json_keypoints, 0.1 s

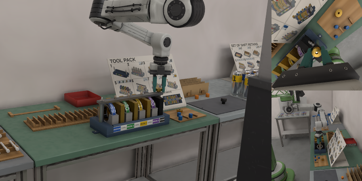R 679 -206 154, 0 0 -100, -55 -83 0, 30. Base. Camera -593 866 584, 78 -57 -26, -58 -81 5
{"arm": {"points": [678.8, -205.6, 273.9, 692.5, -184.6, 153.9, 664.6, -226.7, 154.0]}, "base": [0.0, 0.0, 0.000]}

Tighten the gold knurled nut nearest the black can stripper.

{"arm": {"points": [679.0, -206.0, 273.7, 700.6, -181.6, 153.6, 656.7, -230.2, 153.7]}}
